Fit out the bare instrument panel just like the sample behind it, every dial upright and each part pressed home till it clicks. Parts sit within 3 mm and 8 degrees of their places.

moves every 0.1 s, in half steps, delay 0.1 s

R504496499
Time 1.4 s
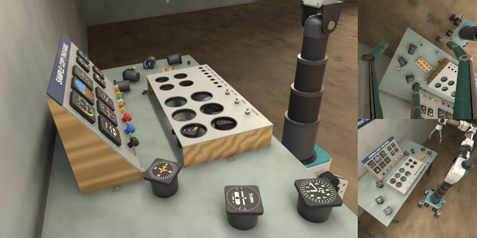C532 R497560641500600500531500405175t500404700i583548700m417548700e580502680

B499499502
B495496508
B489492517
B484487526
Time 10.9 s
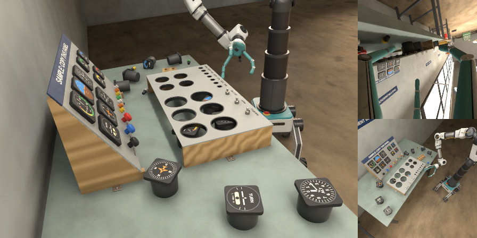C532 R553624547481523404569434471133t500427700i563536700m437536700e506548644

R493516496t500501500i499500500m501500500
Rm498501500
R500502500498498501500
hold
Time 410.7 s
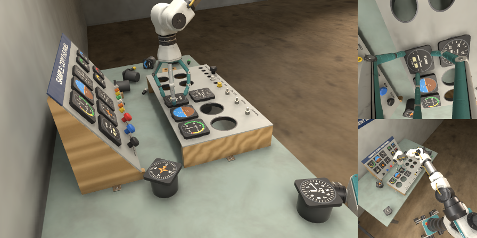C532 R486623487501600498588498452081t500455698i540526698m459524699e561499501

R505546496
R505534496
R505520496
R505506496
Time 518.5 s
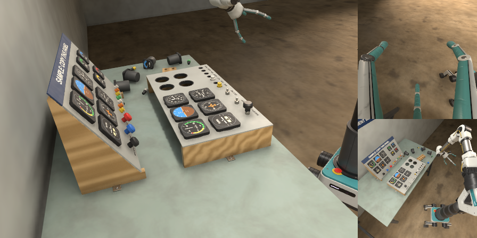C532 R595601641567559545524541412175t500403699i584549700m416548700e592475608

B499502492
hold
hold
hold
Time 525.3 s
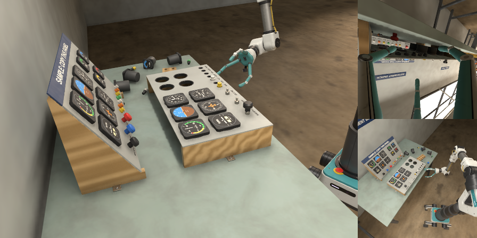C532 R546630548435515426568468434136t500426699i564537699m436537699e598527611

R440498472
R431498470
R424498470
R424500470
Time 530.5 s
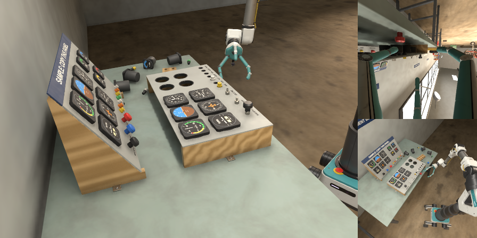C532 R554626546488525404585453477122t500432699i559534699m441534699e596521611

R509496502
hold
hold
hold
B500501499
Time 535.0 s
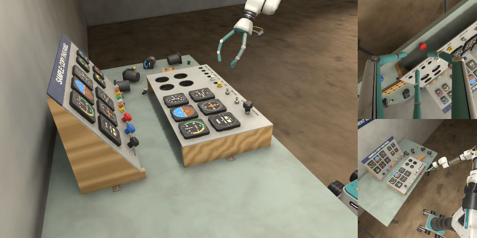C532 R547621555455582464442442443057t500463699i529517698m471517699e641494601

R504528451504538484500t500501501i502501501m498501501
R493544435505552480500t500501500i499499500
R487556427506556477500t500502499i498499499m502499499
R482556430506554479500t500508498i489494497m511494497
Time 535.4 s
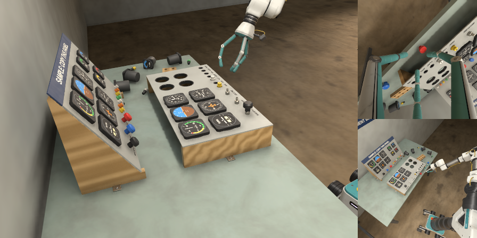C532 R547626547456587476425450457061t500462700i532518700m468518700e637503599

R485542450504540486500t500503500i498499500m502499500
R493524471504524493500t500507499i492495499m508495499e468534476
R498508486503512497500t500498501i504503501m496502501
R500500494
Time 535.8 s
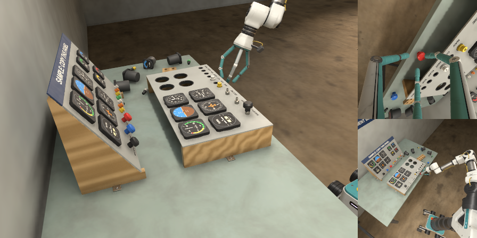C532 R545633540459590487414457473044t500470698i524514698m476514698e631511594

hold
hold
hold
hold
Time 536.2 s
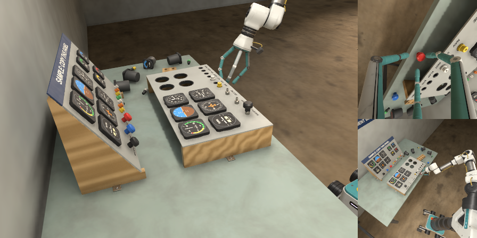C532 R544634540459591488413458474055t500466699i529517699m471517699e630511594

hold
hold
R504498499
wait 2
R522486498500500494500t500496500i504502500m496503500
R541472498500500487500t500497500i503501500m497502500
R555462496499500484500t500492500i507504500m493504500
R562460497501500483500t500497500i503501500m497501500
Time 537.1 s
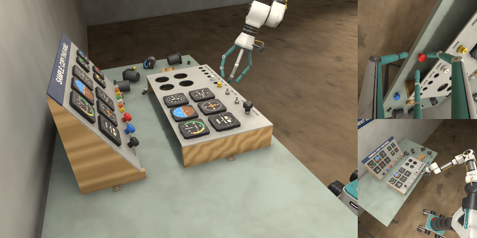C532 R549631540464593488411462474064t500461699i533519699m467519699e632508596

R560464493501500481500t500494500i506503500m494503500
R557466489503498480500t500497500i503501500m497502500
R551470483501498481500t500492500i507504500m493504500
R545476476501498481500t500498500i502502500m498502500
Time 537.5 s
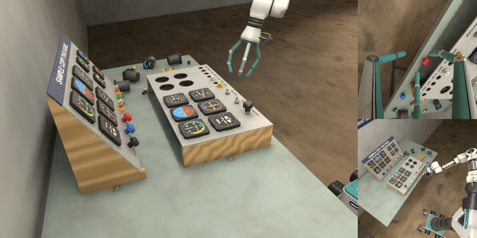C532 R559626539474596489408472473077t500454699i539522699m461522699e635504598

R538484468501500481500t500494500i506504500m495503500
R531490457503500480500t500498500i503502500m498502500
R525494451503500480500t500492500i507504500m493504500
R523496450503498480500t500498500i502501500m498501500
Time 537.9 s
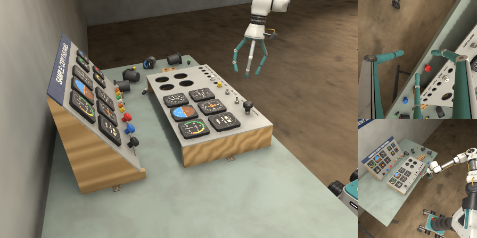C532 R565624533484598489406482473090t500449699i545526699m456526699e633505596

R518498449501498481500t500494500i505503500m494503500
R513500452501498483500t500498500i502501500m497501500
R500506452501500483500t500493500i507504500m493504500
R484512453503500482500t500498500i502501500m498501500
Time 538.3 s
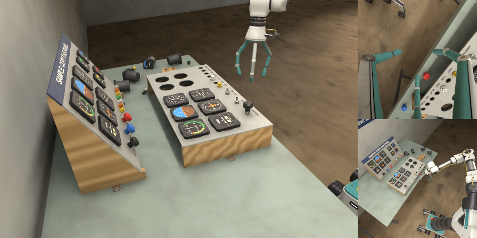C532 R567625525494599490404491472102t500443700i550529699m450529699e627510592

R466518454503500480500t500494500i506503500m495503500
R454524457503500480500t500497500i502501500m498501500
R451530462501498483500t500493500i506504500m494504500
R459536466500498487500t500489500i509505500m490506500
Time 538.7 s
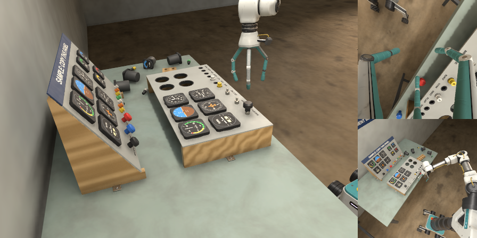C532 R561629518505599491404502471114t500437700i555532699m445531699e618517583

R472530477t500485500i513508500m487508500
R485520486501500496500t500484500i514508500m486508500
Rt500484500i515508500m486508500
R499502498t500485500i513507500m487508500
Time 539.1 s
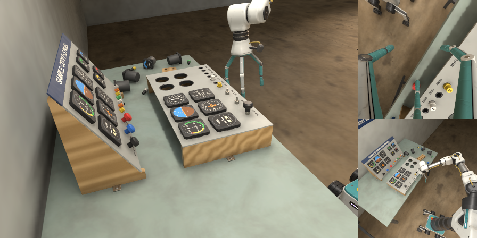C532 R558633515509599491405506471157t500415700i573542699m427542700e614521577

hold
R502498499t500497500i503502500m497502500
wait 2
R502514499
R502532499
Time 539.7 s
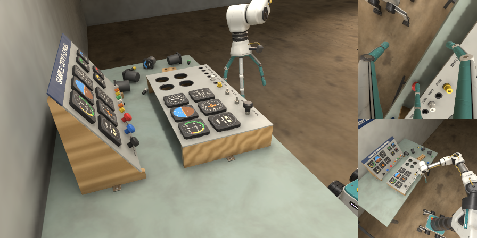C532 R558634515509599491405506471175t500406700i581547699m419547699e614522577

R502546499
R504548501
R512534507
R519516515
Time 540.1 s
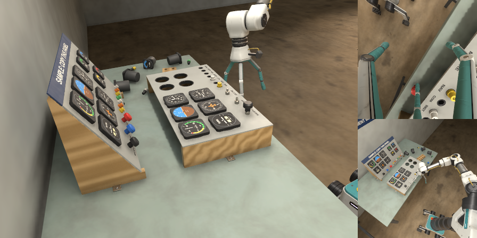C532 R558641516509599492405507471175t500406700i581547699m419547699e613525575

R521504521
R519498522
R508496521
R501496516
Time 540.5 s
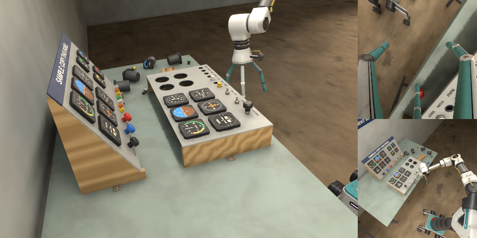C532 R560642519509599492404506471175t500406700i581547699m419547699e615524577

R494496514
R491498513
R489498514e494496495
R489498512
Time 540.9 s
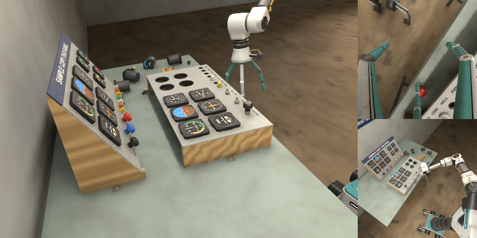C532 R559642521509599491404506471175t500406700i581547699m419547699e615524578

R487496512
R489496512
hold
R499494502
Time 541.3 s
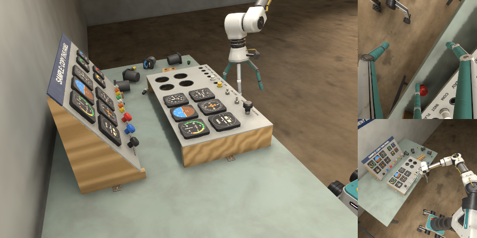C532 R557642523509599491404506471175t500406700i581547699m419547699e614523577

R504478499
R505458496
R505446496
R505446496
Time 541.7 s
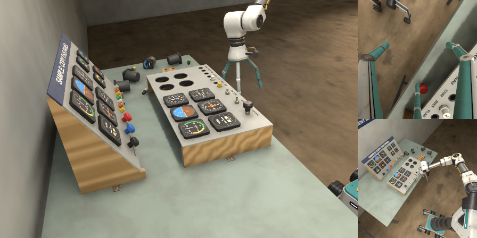C532 R557639524509599491405506471175t500406700i581547699m419547699e615521579

R505460496
R504474499
R502484499
hold
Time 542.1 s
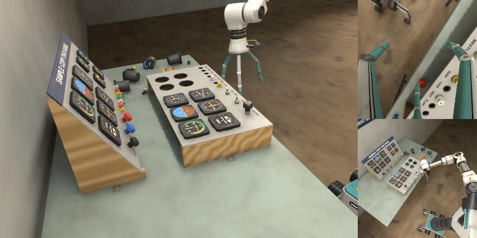C532 R557633523509599491404506471175t500406700i581547699m419547699e616519580

hold
hold
hold
R521482506505490515500t500502500i497498501m503498501
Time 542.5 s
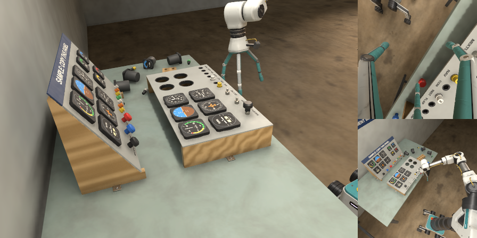C532 R557632523509599491405506471175t500406700i581547699m419547699e616519580

R537466514507480531500t500510502i486492504m514491504
R557452525512470549500t500504500i496498500m504497500
R565444531513462557500t500505501i494497501m505497501
R563444531514460561500t500519503i477487503m523487503
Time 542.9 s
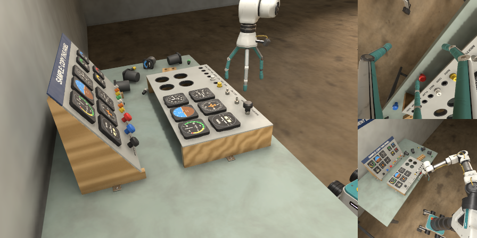C532 R562627528488599497410488458158t500413701i573543701m426542701e625512590

R557448529516458560500t500502499i500500499m500500499
R541460527514464554500t500497498i506504497m494504497
R524472524514468546500t500497499i503501498m497502498
R506486527516472541500t500499499i503501498m497502498
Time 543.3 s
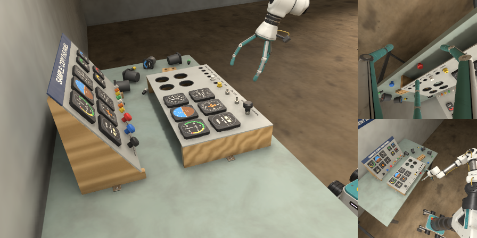C532 R567619533458591500428467439147t500419701i568540701m431540701e636503599

R493496533519474542500t500503500i497498500m503498500
R487500535521476542500t500518501i478488502m522487502
R487502533522476539500t500502499i498499499m502499499
R484504530524478539500t500500499i499500499m500500499
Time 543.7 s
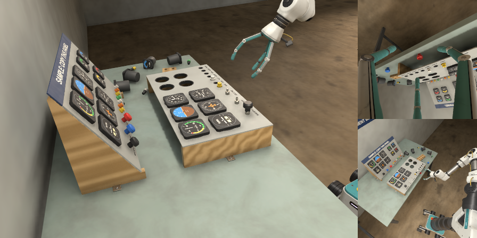C532 R564619539439579502446460426119t500430701i555532702m445532702e638503600

R476508526526480540500t500497499i508505498m492505498
R459518518533480547500m498501499
R447526509538480551500i500500499m500500499
R438530502538480551500t500502500i497498500m503498500
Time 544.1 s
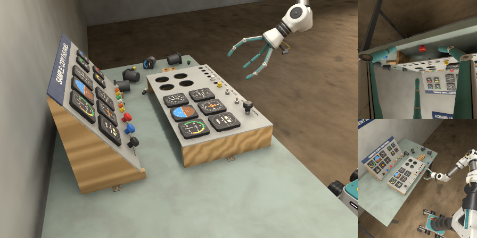C532 R556620543421561506464463414132t500427700i562536700m437536700e635511597

R438530495537482548500t500512501i484490501m516491501
R440524493530486539500t500503500i499499500m502499500e464576454
R444520494524490531500t500508500i491495500m509495500
R457510496514494521500t500496499i507504499m493504499
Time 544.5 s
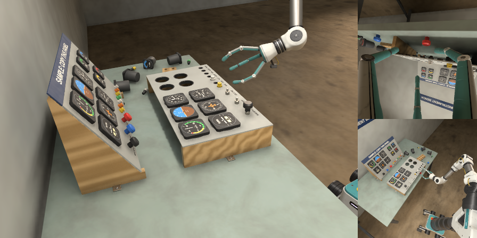C532 R545624543408540508480473406114t500434700i554531700m446531700e629524590

R474504497
R489500499504498505500
R496498501502500501500
hold
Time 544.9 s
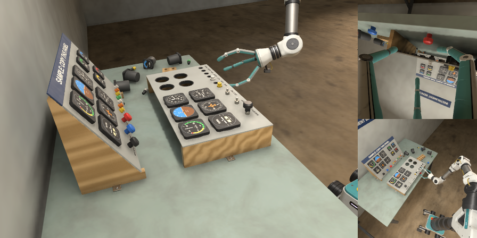C532 R541624543406535508483475405125t500431700i559534699m440534699e628527588

hold
hold
hold
R479498498
R453502497
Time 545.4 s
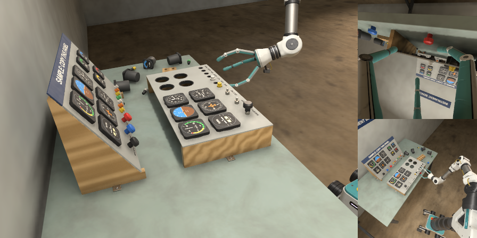C532 R541625543407535508483475405125t500431700i559534699m440535699e627527587

R433508499
R430516504
R443528511
R462536513500502500500i499500500m501499500
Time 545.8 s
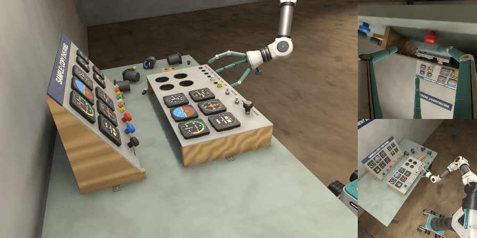C532 R530627543407535508483475405125t500431700i559534699m440535699e625530584

R486530510500514500500t500501500
R509518508502530499500t500503500i498499500m502499500
R520504505504542499500t500505501i493496501m507496501
R527500500504548499500t500502500i498499500m502499500e482538461
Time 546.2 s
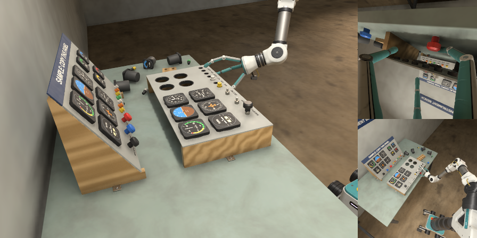C532 R528632546408535520471476407118t500434700i556533700m443533700e624536580

R527498500503550497500t500504500i496497500m505497500
R527500500503550497500t500501500i501500500m499501500
R523498501503548497500
R524500503504544499500m499501500
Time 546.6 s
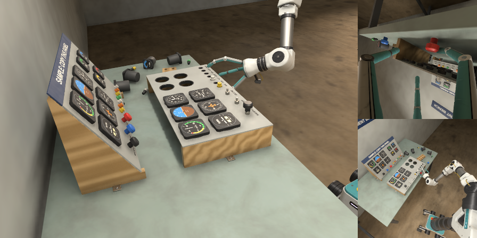C532 R533632548418536544447478418114t500436700i555532700m445532700e621542573

R522498504502538499500
R520498505502534499500t500501500i499500500
R516498506502528499500t500504500i494497500m505497500
R512498507502526499500t500501500i499499500m501499500
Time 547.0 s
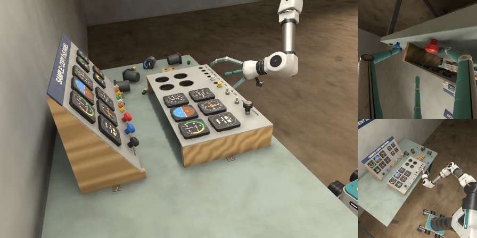C532 R536632550428536560431479430111t500437700i553531700m446531700e619547568

R512498507500524500500t500503500i496497500m504497500
R512496507500522500500t500500499i502501500m498501500
R512496505500522500500
R512498505502520499500
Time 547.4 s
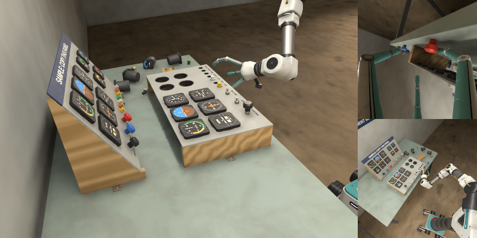C532 R539632552437536569423479440110t500439699i553531700m447531700e619549564

R507498502500516500500e492506481
R504496499
R498480494500504500500
R499466488
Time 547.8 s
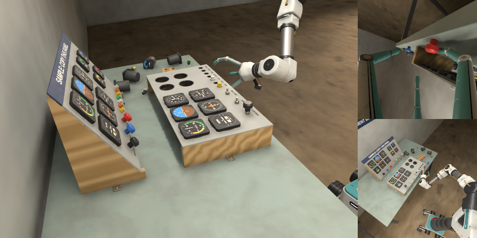C532 R539632552441536573419480445111t500438699i553531700m446531700e618550562

R512454484
R531452485
R549460488
R554472492
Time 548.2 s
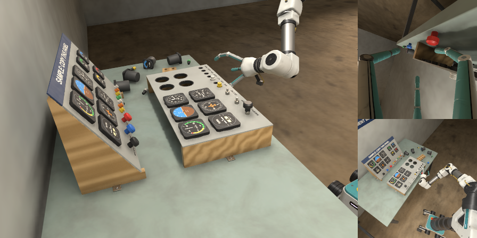C532 R543625550442536573419480445111t500438699i553531700m446531700e618548565

R544482495
R530490497
hold
hold
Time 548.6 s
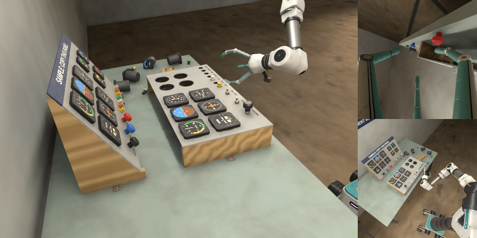C532 R548623549441536573419480445111t500438699i553531700m446531700e619547567

R504496499
R504496499
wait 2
R500500500482498495500t500505501i497498500m504498500
R496502499464494490500t500506501i494496500m506496500
R492502500446492487500t500505500i491495500m509495500e515426573
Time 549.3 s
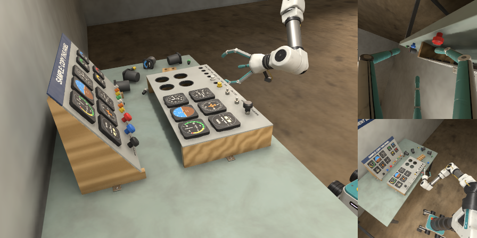C532 R548624549442540571419479445106t500442700i552530700m448530700e620545570

R492502500439492485500t500506500i495497500m505497500e519412580
R491502498441492484500i496498500m504498500
R491502498447494484500t500507500i494497500m506497500
R491502498447494484500t500510500i491495500m509495500
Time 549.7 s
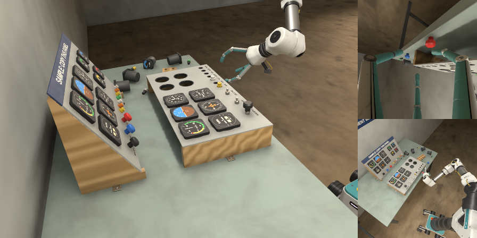C532 R546627548444564552419469450090t500449700i544526700m456526700e623532582

R492504500447496482500t500506499i493496499m507496499
R490504503447496482500t500520497i475485495m525486495
R492504500451498481500t500503500i498498500m502498500
R490506501448498478500t500503501i500500501m501500501
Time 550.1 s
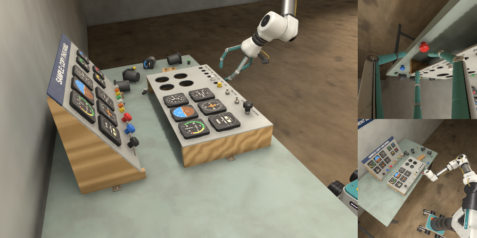C532 R545629547450581529417464458047t500467698i525514697m475514697e627521590

R486506502443498475500t500502501i500500502m500500502
R485506505443498475500t500508500i496498500m503498500
R486504502450500477500t500505500i496498500m504498500
R489502499464500485500t500505500i497498500m503498500
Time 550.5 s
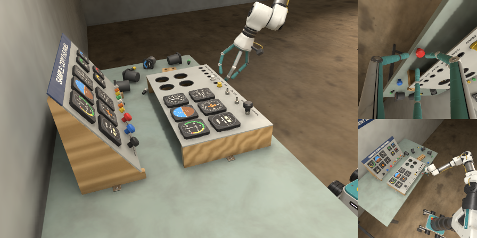C532 R544632546462593503412465469048t500470699i526515699m473515699e630513594

R495498497479500492500t500508498i489494497m511494497
Rt500501500i499499500m501499500
R502496499496500499500t500499501i502501501m498501501
hold
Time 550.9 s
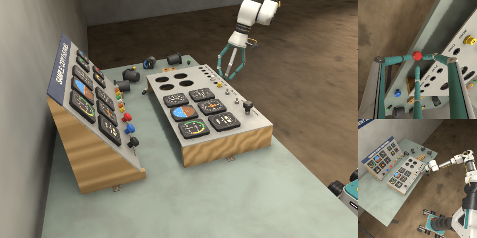C532 R543632545467594491410466473037t500474699i521512698m479512698e630512594

hold
R504498499
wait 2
R497516497
R492534494
